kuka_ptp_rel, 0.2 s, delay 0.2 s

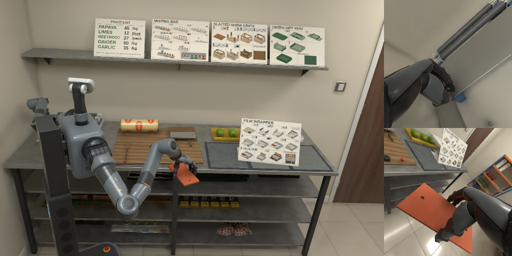R joints 3 63 3 139 49 -87 42, 486 -303 201, -1 0 -100, 100 -1 -1, 84, tips 16 -4 124, 28 97 125, 6 97 125, -17 98 122. L joints -49 50 71 63 72 -62 -19, -47 871 96, -1 -1 -100, -51 -86 1, 19, tips 18 -26 123, 25 -61 124, 6 -62 124, -14 -43 56. Torso joints 676. Base. Camera -222 -1484 1131, 48 76 -43, 86 -51 6

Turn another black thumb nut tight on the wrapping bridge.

R: GRIP(69.6)
L: PTP_REL {A1 0.07, A2 0.07, A3 -0.03, A4 -0.21, A5 0.03, A6 0.04, A7 -0.13}
L: GRIP(7.0)
L: SET_thumb({thumb_x 2.0, thumb_y 20.5, thumb_z 6.0})
L: SET_index({index_x 0.5, index_y -8.7, index_z 2.3})
L: SET_middle({middle_x 0.0, middle_y -10.6, middle_z 4.6})
